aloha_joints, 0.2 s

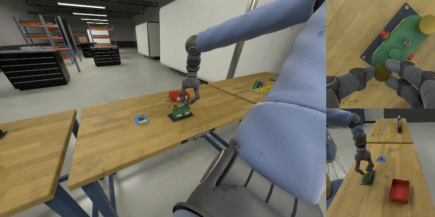R joints 10 129 -21 116 -65 30 95, 467 -702 103, 0 -1 -100, 96 29 0, 16, tips 0 -21 176, 15 17 177, -15 18 178. Torso joints 537. Camera 114 -73 476, 59 -62 -52, -73 -69 0
[0.182, 2.250, -0.358, 2.024, -1.140, 0.525, 1.658, 0.10, 0.000, -0.021, 0.176, 0.015, 0.017, 0.177, -0.015, 0.018, 0.178, 0.537]

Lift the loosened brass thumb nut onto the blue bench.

[0.170, 2.272, -0.372, 2.026, -1.104, 0.534, 1.256, 0.01, 0.000, -0.005, 0.169, 0.015, 0.006, 0.173, -0.015, 0.006, 0.173, 0.538]
